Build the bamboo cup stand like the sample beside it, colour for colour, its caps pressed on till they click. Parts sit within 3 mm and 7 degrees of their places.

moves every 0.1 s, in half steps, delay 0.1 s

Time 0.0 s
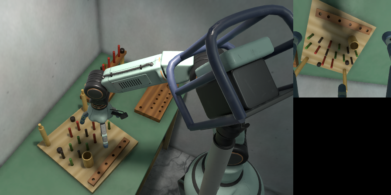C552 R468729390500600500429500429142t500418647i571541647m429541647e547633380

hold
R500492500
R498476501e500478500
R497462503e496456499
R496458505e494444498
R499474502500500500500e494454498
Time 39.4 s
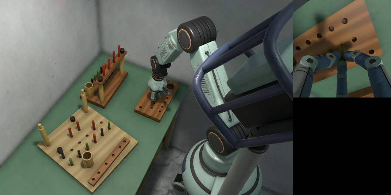C552 R527779470500600500400500491006t500489646i510505646m490506646e546643429

R500510500499500502500
R500510500
R502508501
hold
hold
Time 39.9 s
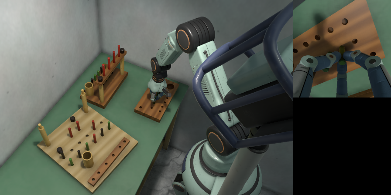C552 R527781470499600500400499491006t500489646i510505646m490506646e546645430

R500500500t500512493i483491489m517492489
Rt500505497i493496496m507496496
Rt500499500i501500500m499500500
R500498500t500497500i502501500m498501500
R500486500t500496500i504502500m496502500
R497470497t500491500i508505500m492505500
R483456487i508505500
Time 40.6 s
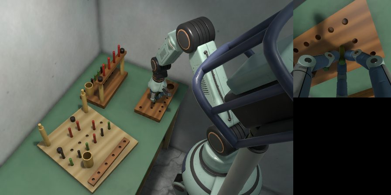C552 R527780470499600500400499491012t500486646i512506646m488507646e546644429

R466452474i506504500
R444460457i502502500m498501500
R425474441
R415486434
R413490434
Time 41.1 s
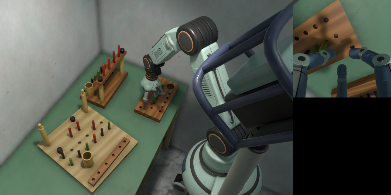C552 R513770459499600500400499491028t500478646i519511646m481511646e542637416

R411494433
R413496434
R413498434
R415498434
R413498434
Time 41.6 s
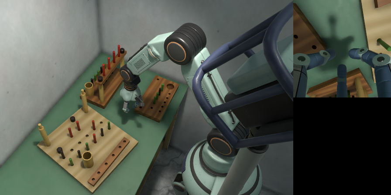C552 R489768441500600500400500491028t500478646i519511646m481511646e531639407

R413498434500502500500
R413498434
R413498434
R413498432
R413498434
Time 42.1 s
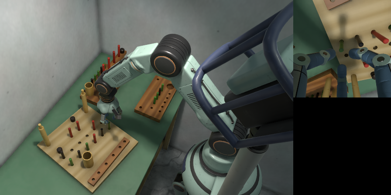C552 R465767423500600501400500492028t500478646i519511646m481511646e520644398

R413500434
R413500434
R411502431
R411504433
R413508434
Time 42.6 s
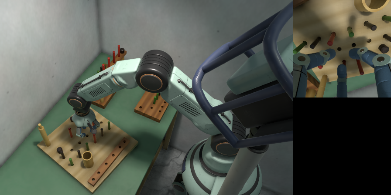C552 R441767404500600500400500492028t500478646i519511646m481511646e508655389

R415512434
R423522441
R435532450
R459534470
R481530486
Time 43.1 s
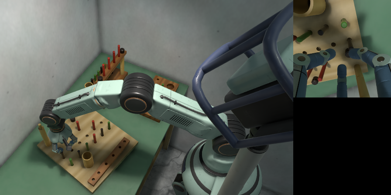C552 R422772390500600500400500492028t500478646i519511646m481511646e499669382

R493518496
hold
hold
hold
R502514501t500504500i496498500m504498500
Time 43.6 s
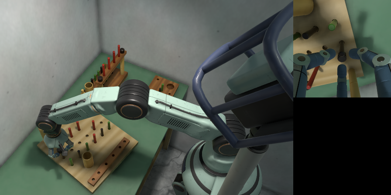C552 R420776388500600500400500492028t500478646i519511646m481511646e497674381

R502528501
R502530501i496497500m504498500
R500522500t500504500i496497500m504498500
R500512500i496497500m504498500
Rt500504500i496498500m504498500
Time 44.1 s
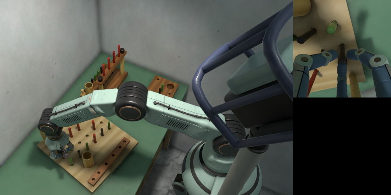C552 R420782388500600500400500492017t500483646i514508647m485508647e495677381

Rt500504500i496498500m504498500
Rt500504500i496498500m504498500
Rt500504500i496497500m504497500
Rt500502499i496497498m504497498
Rt500508496i489493493m511493493
R500498500t500513492i482490487m518490487
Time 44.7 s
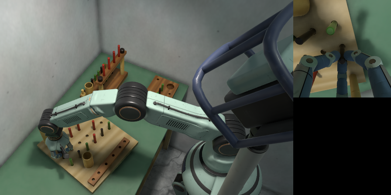C552 R420782388500600500400500492008t500487647i510506647m489506647e495677381

R500486500t500515491i481489486m519489486
R502470501
R509454507i482490488
R517444519m518490488
R537442539
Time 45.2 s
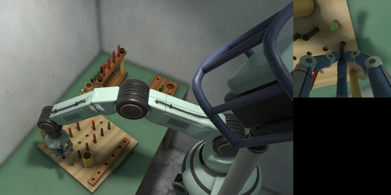C552 R421775389499600500400499492006t500488646i509505646m490505646e499670382

R556448559
R567454571
R572460575499502498500
R575466573
R577470572
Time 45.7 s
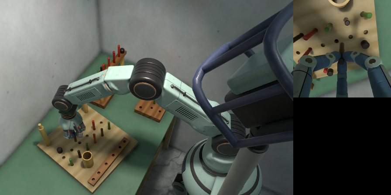C552 R436763404499600500400499493006t500488646i509505646m490505646e508655389

R582476569
R586482564
R591486561
R593492560
R594500558
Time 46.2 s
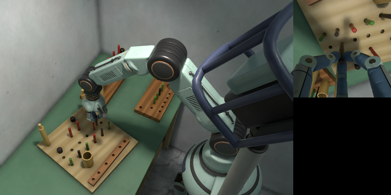C552 R461757424499600499400499493006t500488645i509505646m490505646e525640398

R594504558
R592508557
R594512558
R592514557
R592516557
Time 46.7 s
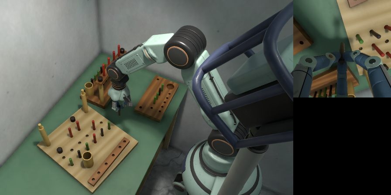C552 R486759440500600499400500493006t500488645i509505646m490505646e536634405

R592516557
R592518557
R592522557500502500500
R589526554
R578534549
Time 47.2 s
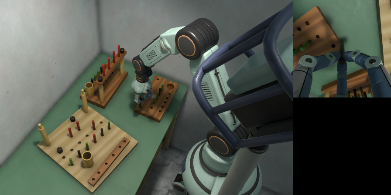C552 R509763454499600499400499494006t500488645i509505646m490505646e544633412

R564542539
R541542524
R518534511502500499500m518489488
R503518503
R500506500
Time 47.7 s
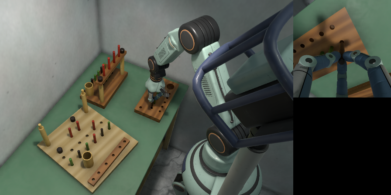C552 R523773463499600499400499494006t500488645i509505646m490505646e546638422

hold
hold
hold
R498504499
R498508499
R498512499
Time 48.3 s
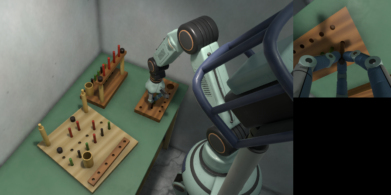C552 R523775463500600500400500494006t500488646i509505646m490505646e546639423

R498512499
R500512500
R500510500
R500510500
R498512499
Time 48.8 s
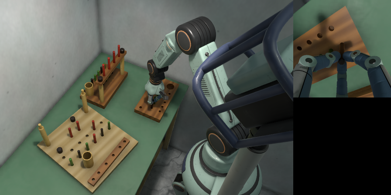C552 R523778463500600500400500494006t500488646i509505646m490505646e544641424

R498512499502500499500
R501510498
R501510498
R500510500
hold
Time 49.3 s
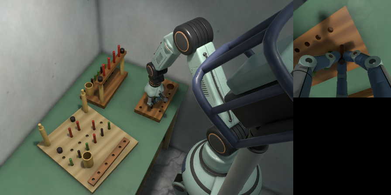C552 R523781462500600501400501494006t500488646i509505646m490505646e543642425

R500502500
hold
hold
Rt500510495i488494493m512492492
R500498500501500498500t500502499i497498499m503498499
